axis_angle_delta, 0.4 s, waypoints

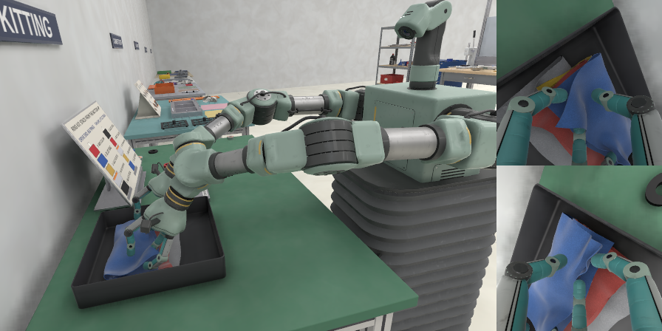R 781 -76 50, 59 0 -81, -81 0 -59, 38, tips 0 -27 146, 23 13 147, -23 14 147. L 776 86 50, 59 0 -81, 81 0 59, 38, tips 0 27 146, 23 -13 146, -23 -13 146. Base. Camera 643 695 481, -18 -91 -37, -98 21 -5

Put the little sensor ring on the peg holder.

right position: -0.6 -0.2 0.5; rotation: -0.50 0.87 -0.01 0.6; gripper: 3.7; thumb: 0.0 0.0 0.0; index: 0.0 0.0 0.0; middle: 0.0 0.0 0.0
left position: -0.6 0.1 0.5; rotation: 0.82 0.56 0.10 0.3; gripper: 3.7; thumb: 0.0 0.1 0.0; index: 0.0 0.0 0.0; middle: 0.0 0.0 0.0
base: 0.0 0.0 0.0
